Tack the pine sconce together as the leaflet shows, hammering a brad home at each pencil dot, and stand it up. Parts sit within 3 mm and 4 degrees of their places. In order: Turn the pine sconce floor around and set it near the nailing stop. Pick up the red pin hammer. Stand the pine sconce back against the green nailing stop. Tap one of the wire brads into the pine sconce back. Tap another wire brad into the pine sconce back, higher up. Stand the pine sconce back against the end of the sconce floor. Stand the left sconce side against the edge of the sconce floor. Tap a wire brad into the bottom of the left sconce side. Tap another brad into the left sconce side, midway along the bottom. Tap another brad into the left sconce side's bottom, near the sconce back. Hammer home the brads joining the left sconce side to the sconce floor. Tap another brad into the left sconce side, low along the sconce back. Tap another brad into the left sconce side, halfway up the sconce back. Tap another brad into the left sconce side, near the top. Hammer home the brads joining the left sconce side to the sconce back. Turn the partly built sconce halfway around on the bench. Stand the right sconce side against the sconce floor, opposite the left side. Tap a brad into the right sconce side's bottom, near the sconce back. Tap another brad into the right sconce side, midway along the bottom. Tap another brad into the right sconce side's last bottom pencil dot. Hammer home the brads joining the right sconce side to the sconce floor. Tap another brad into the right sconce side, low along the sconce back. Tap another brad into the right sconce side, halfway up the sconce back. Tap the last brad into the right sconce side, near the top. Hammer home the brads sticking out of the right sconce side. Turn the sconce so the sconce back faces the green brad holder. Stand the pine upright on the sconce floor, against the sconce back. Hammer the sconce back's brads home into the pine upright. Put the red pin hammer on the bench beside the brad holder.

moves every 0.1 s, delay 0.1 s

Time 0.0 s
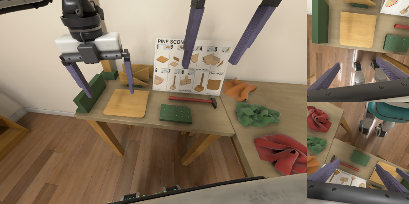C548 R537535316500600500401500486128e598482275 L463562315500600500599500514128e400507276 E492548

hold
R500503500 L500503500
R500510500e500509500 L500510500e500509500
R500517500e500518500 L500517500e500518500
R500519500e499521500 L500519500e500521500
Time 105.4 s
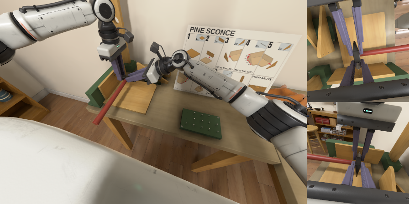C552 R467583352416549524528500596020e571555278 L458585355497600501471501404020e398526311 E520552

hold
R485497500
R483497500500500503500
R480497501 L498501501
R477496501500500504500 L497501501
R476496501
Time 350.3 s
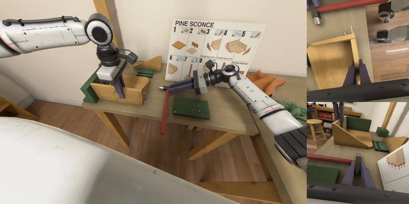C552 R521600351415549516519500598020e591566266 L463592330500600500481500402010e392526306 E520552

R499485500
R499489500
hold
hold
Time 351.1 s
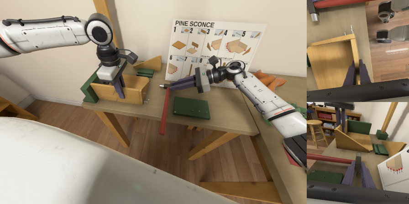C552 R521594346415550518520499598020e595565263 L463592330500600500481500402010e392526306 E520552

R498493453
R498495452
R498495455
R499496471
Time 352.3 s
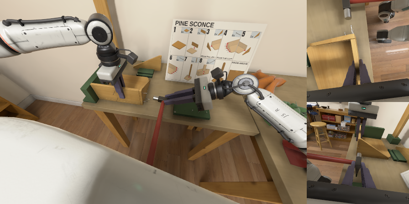C552 R515590322415550518520500598020e609569248 L463592330500600500482500402010e392526306 E520552

R509501499
hold
hold
R447493506499498501500
R408488509499496501500e459497551
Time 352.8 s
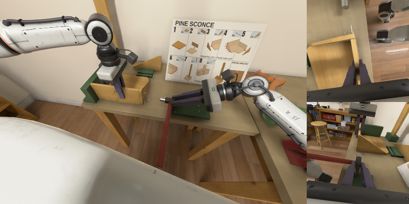C552 R520591321415550517520500598020e612568244 L463592330500600500482500402010e392526306 E520552

R455493503
R529500497
R551507496
R552505495
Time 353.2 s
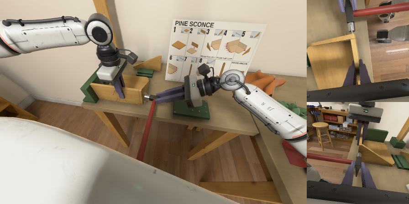C552 R506589323415550514517500599021e606568252 L464592330500600500482500402010e392526306 E520552

R530503497
R510501499
R500499500
hold
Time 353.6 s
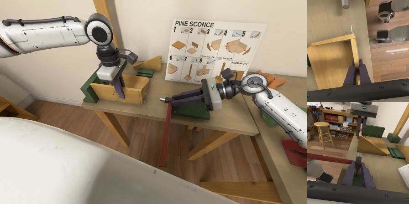C552 R520590321414549514517500599020e611568245 L463592330500600500482500402010e392526306 E520552

hold
hold
R508501508
R514502518500499500500
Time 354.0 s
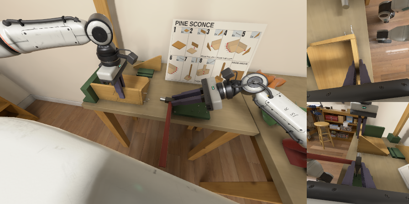C552 R520590322414549514517500599020e611568245 L463592330500600500482500402010e392526306 E520552

R508503535
R498505549
R493505554499501500500
R493505551
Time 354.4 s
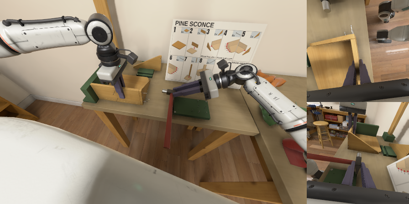C552 R523592339414549513515500599020e603566256 L463592330500600500482500402010e392526306 E520552

R495503533
R498501512
hold
hold
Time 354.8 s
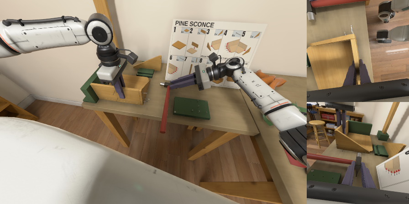C552 R521593350414550514516500599020e592562267 L463592330500600500482500402010e392526306 E520552

R499509500
R499518500
R499516500
R500510500500500500510
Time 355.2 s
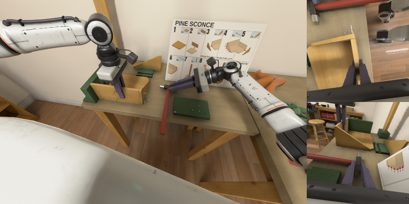C552 R521598350414549514516500599020e591564266 L463592330500600500482500402010e392526306 E520552

hold
hold
hold
hold
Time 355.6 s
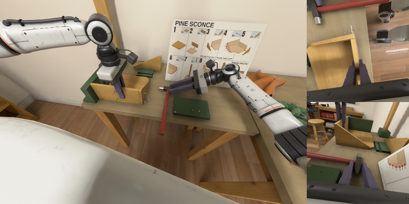C552 R521600350414549514516500599030e591565266 L463592330500600500482500402010e392526306 E520552

hold
R502499500
R505498500
R505499501
R503501501
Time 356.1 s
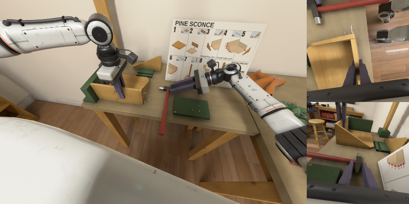C552 R523600350414549514516500599030e591565266 L463592330500600500482500402010e392526306 E520552

R500502502500501500500
R497502502500502500500
R495501501500502500500
R495501501
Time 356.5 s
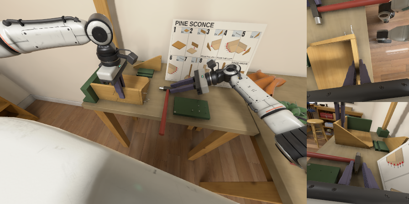C552 R522600351414549516518500598030e591565266 L463592330500600500482500402010e392526306 E520552

R497501501500501500500
hold
R500500500
R499500500500500500469
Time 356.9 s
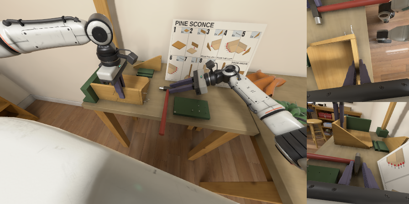C552 R522600351415549517519500598030e591566266 L463592330500600500482500402010e392526306 E520552

hold
hold
hold
hold
hold
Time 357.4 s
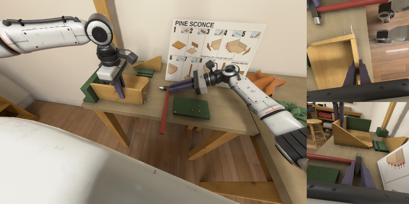C552 R521600351414549517519500598020e591566266 L463592330500600500482500402010e392526306 E520552

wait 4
R500497500
R500494500
R499488500
R499485500499500500500
R500489500
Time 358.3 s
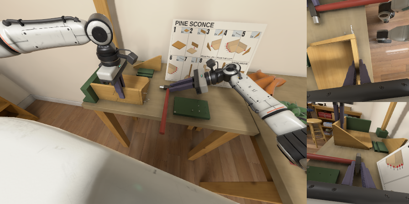C552 R521598351415550517519499598020e592565265 L463592330500600500482500402010e392526306 E520552

hold
R500499500499500501500
hold
R499498497
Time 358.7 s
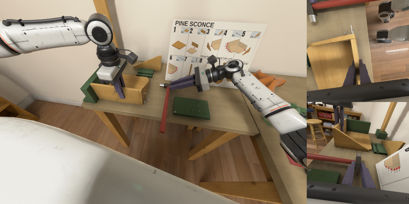C552 R522595351415550517519499598020e593564266 L463592330500600500482500402010e392526306 E520552

R498494484
R498491469499501501500
R498491458
R498493453
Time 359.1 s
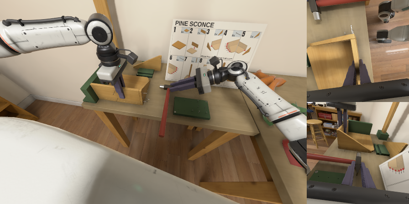C552 R521593344415550518520499598020e599566260 L463592330500600500482500402010e392526306 E520552

R498494452
R497494455
R498496472
R491498492
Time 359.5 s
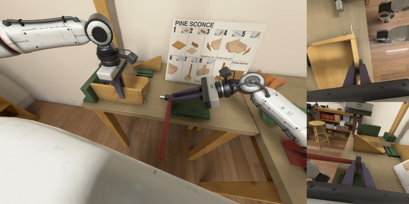C552 R520591324415549519521499598020e611568245 L463592330500600500482500402010e392526306 E520552

R447494506
R413491510
R459495503
R529500497
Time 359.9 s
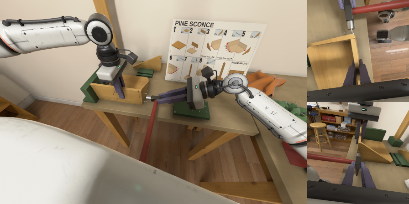C552 R500589323415550517520500598021e604569254 L463592330499600500482500402010e392526306 E520552

R551507496
R552506495
R531503497
hold
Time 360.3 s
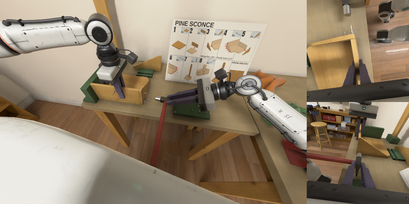C552 R517590322415549517520499598020e611569245 L463592330499600500482500402010e392526306 E520552

hold
R499500500499500500500
R491499501
R447494506499498500500e480497530
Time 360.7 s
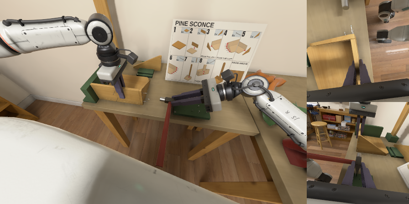C552 R520591321415549517520500598020e612568244 L463592330499600500482500402010e392526306 E520552

R412490508499497500500
R459495503499498500500
R528500497
R552508495
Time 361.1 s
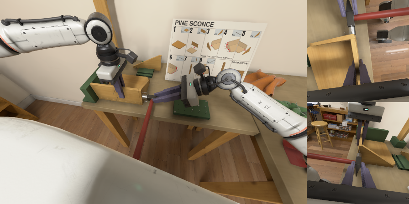C552 R500587323415550515517500599021e604566255 L463592330500600500482500402010e392526306 E520552

R553505495
R531502497
R510500499
hold
